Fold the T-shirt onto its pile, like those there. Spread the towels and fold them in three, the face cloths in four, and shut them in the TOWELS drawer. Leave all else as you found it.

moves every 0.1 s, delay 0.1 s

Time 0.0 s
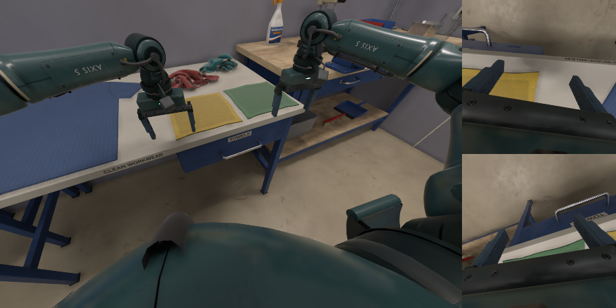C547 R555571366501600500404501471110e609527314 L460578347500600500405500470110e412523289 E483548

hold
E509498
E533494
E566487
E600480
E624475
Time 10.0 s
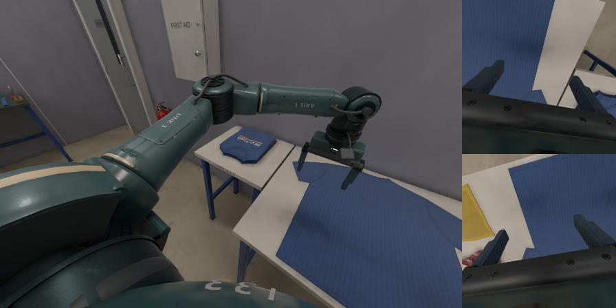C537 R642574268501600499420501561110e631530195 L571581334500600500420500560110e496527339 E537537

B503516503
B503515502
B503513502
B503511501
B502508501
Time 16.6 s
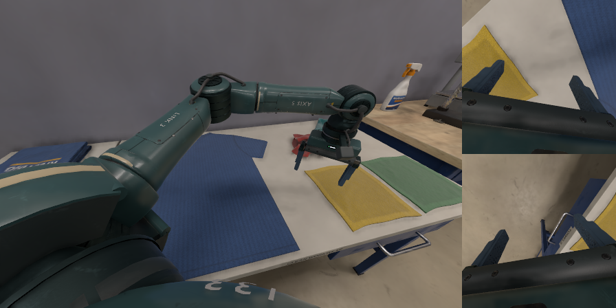C537 R639574269501600499427501569110e631530195 L569581337500600500414500550110e495526340 E537537

R483501505500516500495 L491499515500483500497
R483501504500516501500 L491500516499482500500
R483500504500516501500 L491500516499483500500
R483501505500517500500 L491500515499483501500
R483501505500517500497 L491499516499482501497
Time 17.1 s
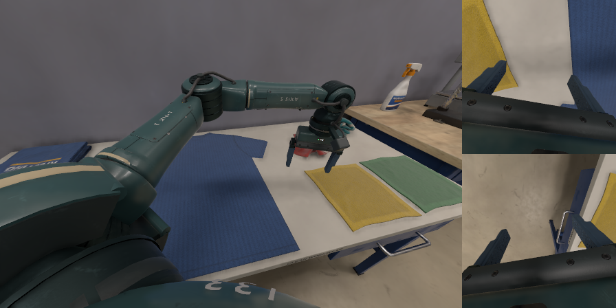C537 R630575271500600499451501587105e631530197 L564581345500600499402500521104e490526342 E537537

R483501505500517500500 L492499516499483500500
R483501505500517500500 L491500516500483500500
R483501505500517501500 L491500516499482500500
R484502505500517501496 L492499516499482500496
R484502505500517500500 L492500516499483500500
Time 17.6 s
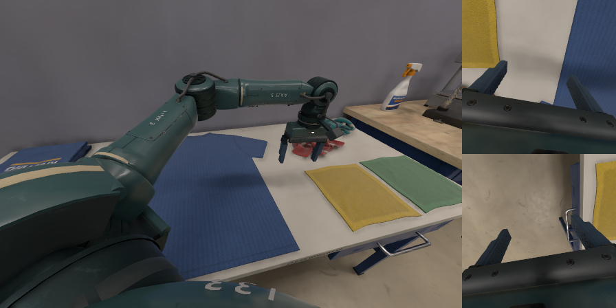C537 R621575274500600500481500598098e631529200 L560580354501600497401500488097e486527343 E537537

R483502505500517500500e499494508 L492500515499483500500
R483502505500517500500 L492500515498483500500
R483502505500518500496 L493500516498482499496
R483502505500518500500 L493500517499483499500
R483502505500518501500 L493499516499483499500
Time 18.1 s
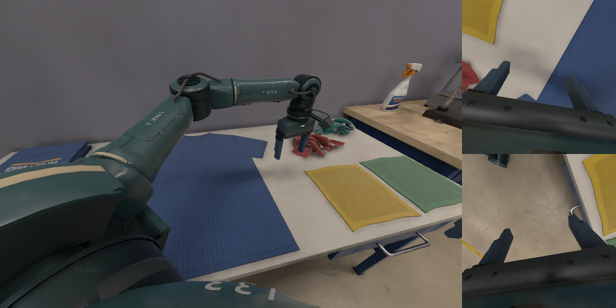C537 R612576277500600500514500599094e631528204 L556580362503600495410500456093e482527344 E537537

R484502505500517501500 L493500516498483499500
R484502506500517500496 L493500516498483499496
R484502506500518500500 L494500516499483499500
R484502505500518500500 L494499516499483499500
R484503505500517500500 L494500516499484498500
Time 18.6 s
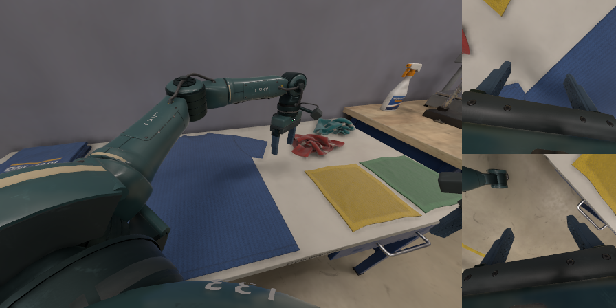C537 R603577280500600500545500589090e630527209 L552580371506600493428500430089e480528345 E537537

R484503506500517500496 L495500516499484498496
R485503506500518500500 L495500516499483498500
R485502506500518500497 L495500516499483498500
R485502506500518500500e496494513 L495500516499484498500
R485503506500517500500 L496500516499485498496
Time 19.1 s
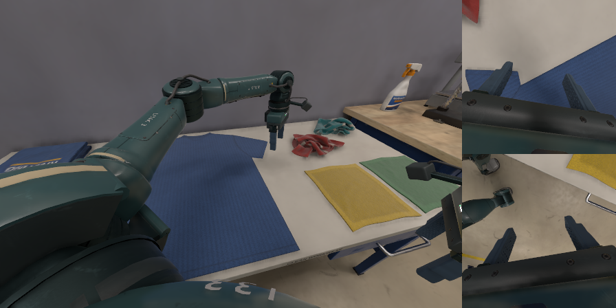C537 R594579283500600500572500570083e629526216 L549580380512599494453500412085e477529346 E537537

R485503505500517500500 L496500516499484498500
R484503505500517501496 L496501516499484498500
R485502506500518501500 L496501516500484498500
R485503506500518500500 L496500516500484497496
R486503506500517500500 L496501516500484497500
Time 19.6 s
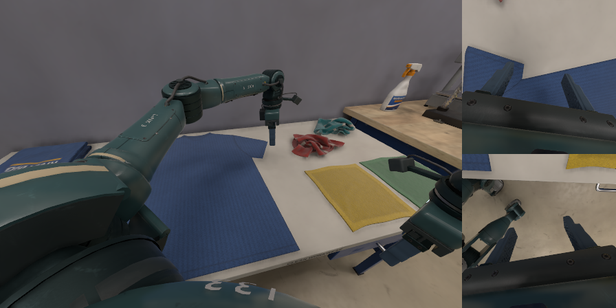C537 R586580286500600500590500543079e627524222 L547580388517598497481500402077e476530346 E537537

R486503506500517500495 L497501516500485497500
R485504507500518500500 L498502516500485497500
R485505507500518500500 L497503516500484496496e497500501
R486505506500518500500 L497504516501484496500e496499501
R486505506500517500496 L497503516501485496500
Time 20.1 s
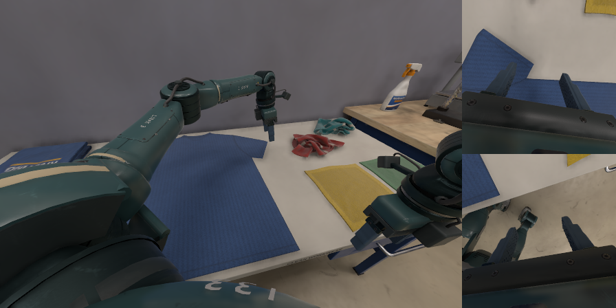C537 R578582290500600500599500511074e624523229 L545581397524597502511500401073e475531346 E537537

R486505506500517500500 L498504515501485495500
R486505506500517500497e493496513 L497505515501485495496
R486505507500518500500e493497513 L497506516502485495500
R486506507500518500497e492498514 L498506516502485495500
R487507506499518501500e492499513 L498507516502485495500
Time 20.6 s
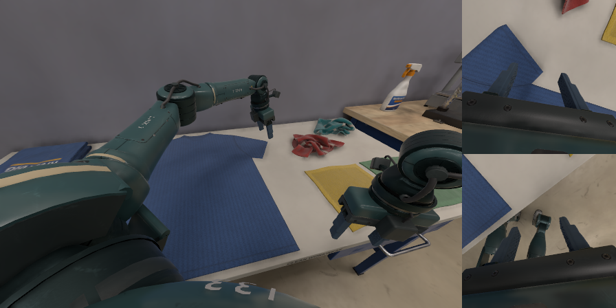C537 R571585293500600500598500478064e621522237 L544584405530594512538500407069e472532347 E537537

R487506506500517500500 L498507515503486495496
R486507507500517500500 L498507515503486495500
R487507507500517500495 L499507515504486495500
R487508506500518500500 L499508516504486495500
R487507506500517500497 L499508515504486495496
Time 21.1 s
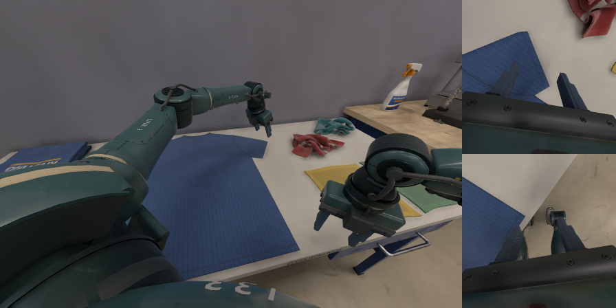C537 R564589297500600500585500448059e616521244 L543588413534590526561500421065e470534347 E537537

R487507507500517500500 L498509516505485495500
R487508507500518500500 L499509515505485495500
R487509507500518500500 L500509515505486496500
R487508507500517500495 L500509515506487496496
R487508507500517500500 L500509515506486496500
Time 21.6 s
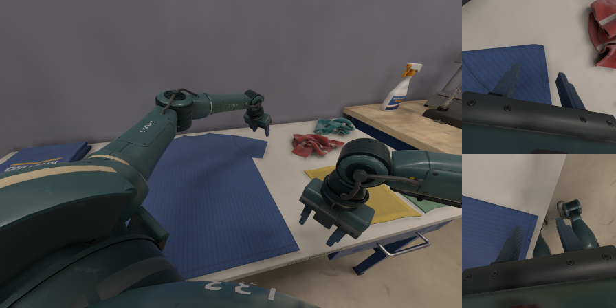C537 R556593301500600500564500423052e611522251 L542592422532584543580500440057e470536348 E537537

R487508507500518500497 L500510515506486496500
R488509507500518500500 L501510516507486496500
R488509507500517500500 L501510515507487497496
R489508506500516500500 L500509514506488498500
R490507506500514500497 L500508512506489498500
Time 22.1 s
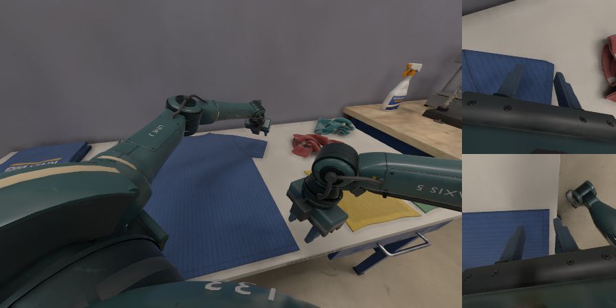C537 R550598304500600500536500407048e606524257 L542598430525576560592500462053e474539347 E537537

R492505505500511500500 L501506510505491498500
R495504503500508500500 L501504507504494499500
R497502501 L500502504502497500500
R499501500500501501500
hold
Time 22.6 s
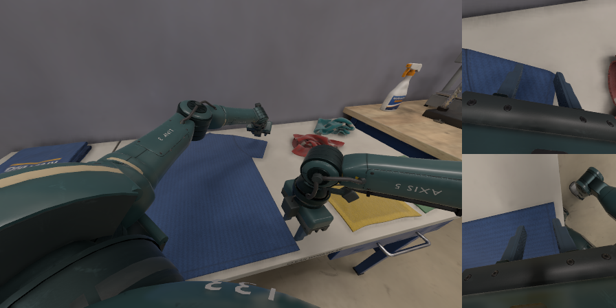C537 R547600306500600500522500402045e602525260 L542600434519572567596500473053e480542346 E537537

R500500500500500500500
hold
R501502501 L499502500
R503505502 L498504501
R504508502 L497506502
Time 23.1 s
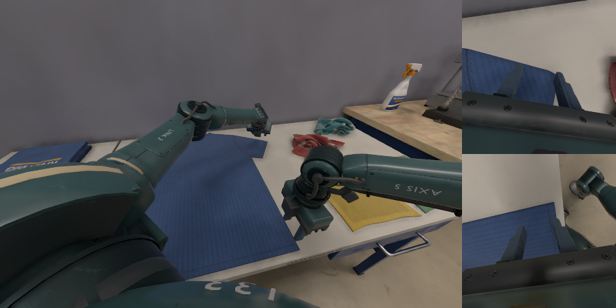C537 R547601306500600500521500402045e603525260 L542601434519572567596500473053e480542346 E537537

R504509502 L496506502
R504508502 L496506501
R503506502 L497505501
hold
hold
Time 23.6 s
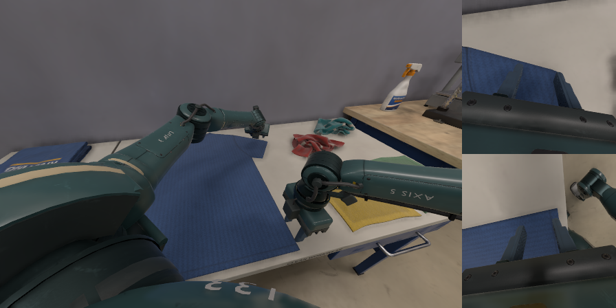C537 R549605307500600500521500402045e603527260 L540604435519572567596500473053e480544346 E537537

hold
R500500500
hold
R500501500
R500503500
R500504500
R500504500
R500504500
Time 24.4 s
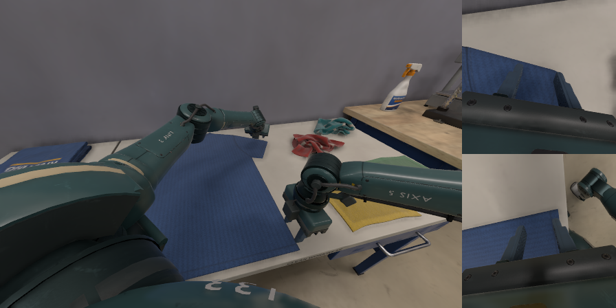C537 R549606307500600500521500402045e603528260 L540604435519572567596500473053e480544346 E537537

R500504500
R500504500
R500505500
R500505500
R500504500
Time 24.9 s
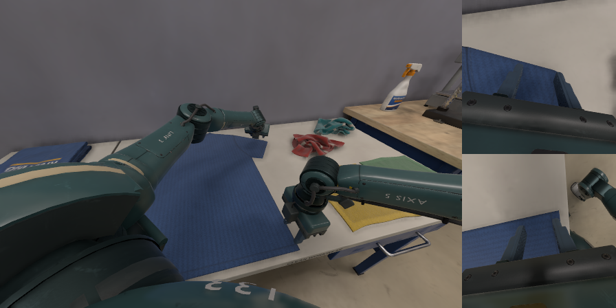C537 R549608307500600500521500402045e603529261 L540603435519572567596500473053e480544346 E537537

R500504500
R500504500
R499504500
R499504500
R500504500
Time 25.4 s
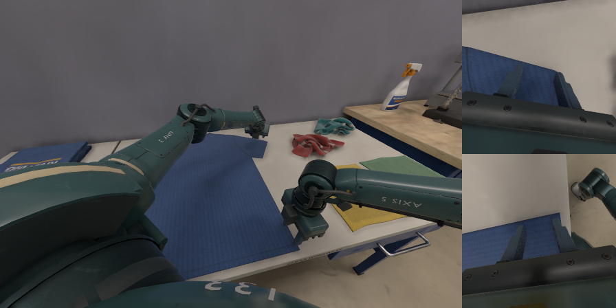C537 R549610307500600500521500402045e603530261 L540604435519572567596500473053e480544346 E537537

R501504500
R500503500
hold
hold
hold
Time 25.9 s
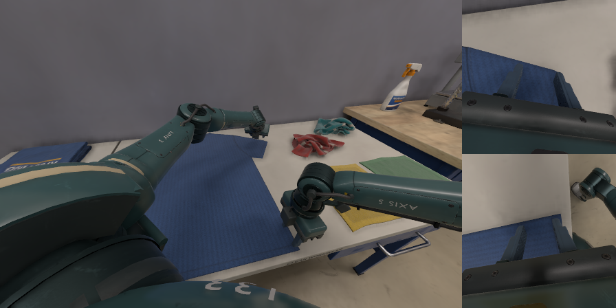C537 R549612307500600500521500402045e602531261 L540604435519572567596500473053e480544346 E537537

L500501500
L500503500
L500504500
L500505500
L500505500
L500504500
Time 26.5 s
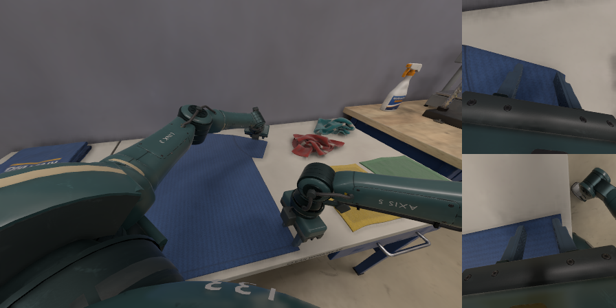C537 R549612307500600500522500402045e602531261 L540605435519572567596500473053e480545346 E537537

L500504500
L500504500
L501505500
L501505500
L500505500
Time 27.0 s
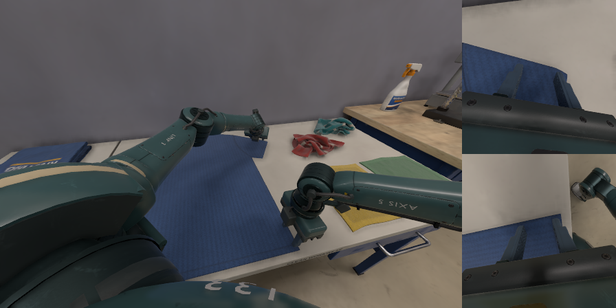C537 R549612307500600500522500402045e602531261 L540608435519572567596500473053e481546346 E537537

L499504500
L500504500
L500504500
L500503500
hold
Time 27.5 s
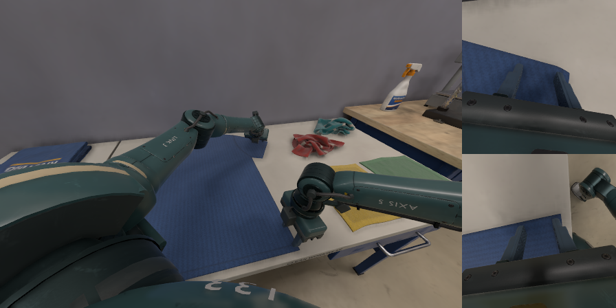C537 R549612307500600500521500402045e602531261 L540610435519572567596500473053e482548345 E537537

L500501500
hold
hold
R500501500
R500503500
R500504500
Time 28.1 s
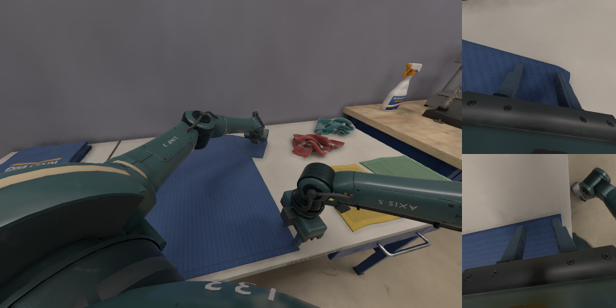C537 R549612307500600500522500402045e602531261 L540610435519572567596500473053e482548345 E537537

R500504500
R500505500
R500505500
R500504500
R500504501
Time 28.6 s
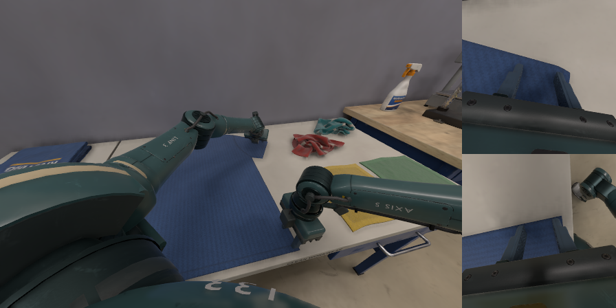C537 R549614307500600500522500402045e602533262 L540610435519572567596500473053e482548345 E537537

R500505500
R500500500
hold
hold
hold
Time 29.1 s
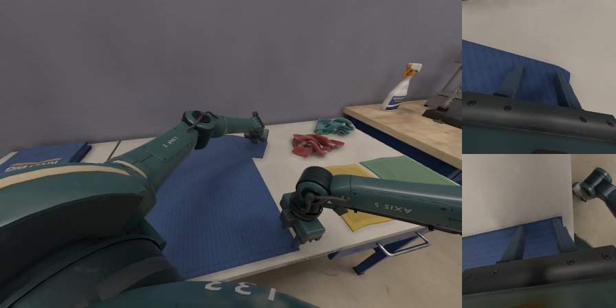C537 R549615307500600500522500402045e602533262 L540611435519572567596500473053e482548345 E537537

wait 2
L500501500
L500503500
L500504500
L500504500
L500504500
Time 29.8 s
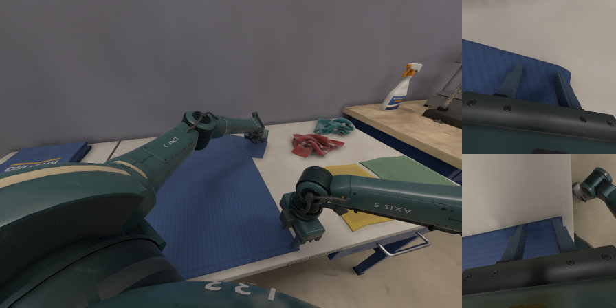C537 R549615307500600500522500402045e602533262 L540611435519572567596500473053e482549345 E537537

L500504500
L500505500
L500500500
hold
R500500500
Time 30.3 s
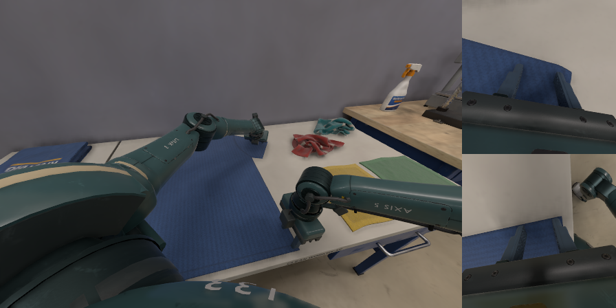C537 R549615308500600500522500402045e602533262 L540612435519572567596500473053e482549345 E537537

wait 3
R500501500 L500501500
R500502500 L500502501
R500503500 L501503502
R500504500 L501503502
hold
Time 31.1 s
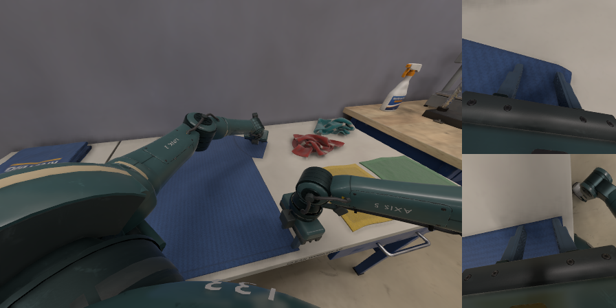C537 R549615308500600500521500402045e602533262 L540612435519572567596500473053e483550345 E537537

L500504501
L500504501
L500504501
R500504501500500500491 L499504501500500500490
L498505501500500500490
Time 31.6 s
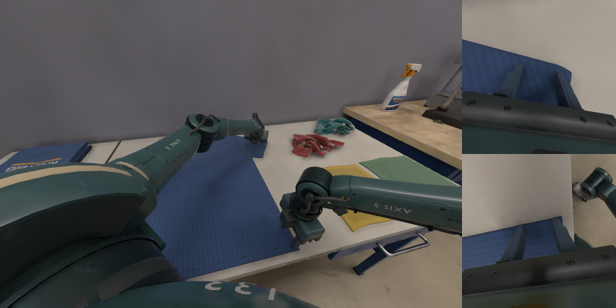C537 R549615308500600500521500402045e602533262 L541612436519572567596500473053e484550345 E537537

R500504502500500500490 L497505502499500501490
R500504502 L497505501499500501494
R500503502500500500494 L497505501499500500490
R500504502 L497505502
R500504502500500500495 L497505502499500501493
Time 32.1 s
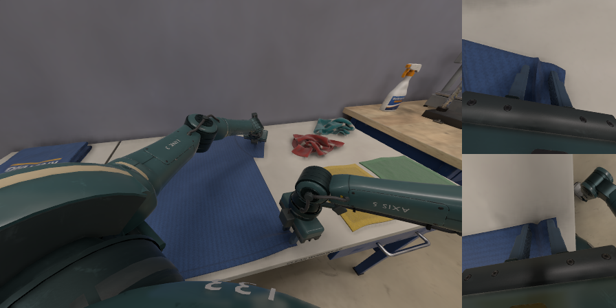C537 R549615308500600500521500402026e602533262 L540612436519571567596500473031e483550345 E537537

R500504502 L496506501500500501500
R500504502500500500493 L497506501500500500494
R500504503 L496506501
R500504503499500500495 L497506501499500501493
L496506502
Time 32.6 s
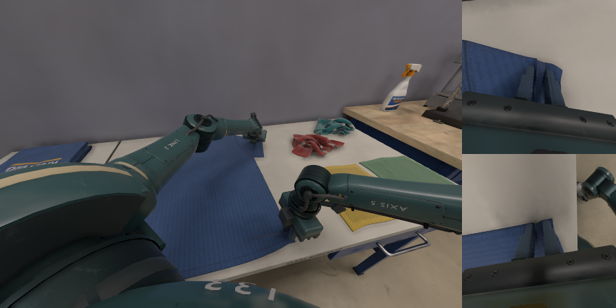C537 R549615309500600500522500402015e602534263 L539612437519571568596500473018e482550345 E537537

R500504502500500500496 L497506501499500500495
R499504502 L496506501
R499504502 L496507501
R500504502 L496507501499500501500
L496507501
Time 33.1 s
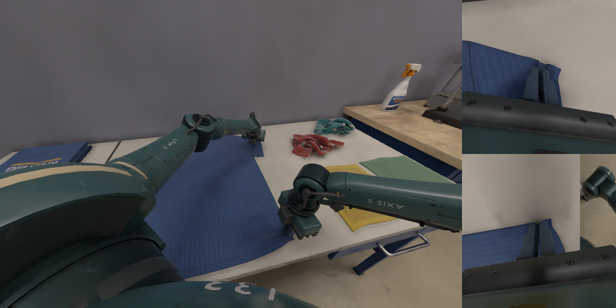C537 R548615310500600500522500402006e601534263 L538612438520571568596500473005e481550345 E537537

R500504501
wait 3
L497507501
hold
hold
R500501501 L497502500499499501500
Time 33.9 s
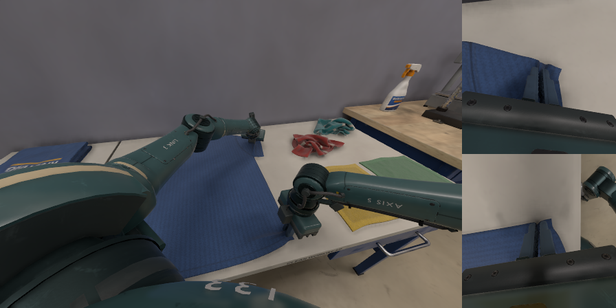C537 R548615311500600500522500402006e601534264 L537612438520571567596500472005e481550345 E537537

R499498501 L496496500498497501500
R497493500 L494487500497496500495
R496487498 L493477499497495499500
R494484498500500499500 L490472498497494499500
R492483498 L487472497497494499500
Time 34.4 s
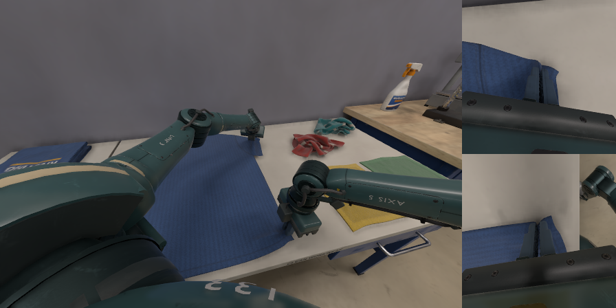C537 R547612310500600500522500402006e601532263 L535607437516574566597499478003e479546346 E537537

R489485497 L483474496497494499500
R487486497 L480477496497494499500
R485487497 L478479495496494499500
R485488496 L476481494496495499500
R484490495 L473483494497495499500
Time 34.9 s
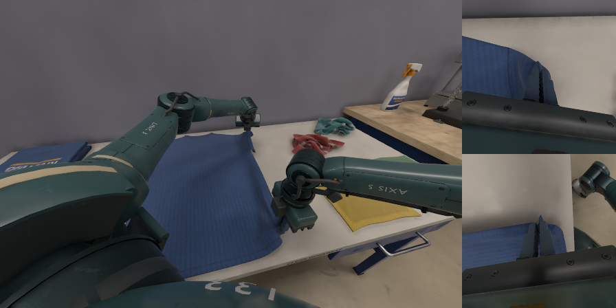C537 R541604309500600500521500402006e598528264 L526594435510577563599496489003e468537348 E537537

R483491496 L473485494498495499500
R482492496 L472487493497494498500
R482493496 L471489493497494498500
R481494495 L470491493497495498500
R482495495 L470493493498495499500
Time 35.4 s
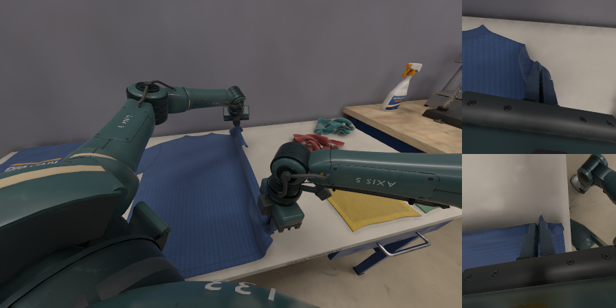C537 R532599307500600500521500402006e593525267 L511586431507580560600492499003e453531347 E537537

R482496495 L470494493498495499500
R481497495 L469496493498495499500
R480499495 L470498493498495498500e475496492
R481500496 L469500492497495498500
R481501496 L469501492497495498500
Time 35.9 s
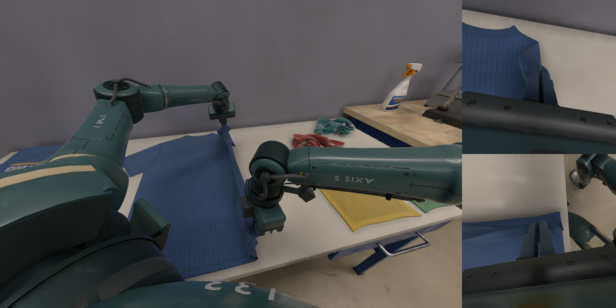C537 R521597304500600500521500402006e586524270 L494583427504582558599490508003e439529343 E537537

R481501495 L469503493498495498500
R481501495 L469504493498495498500
R481502495 L470506493498495498500
R481504495 L470509493498494498500
R482506496 L471511493498494498500
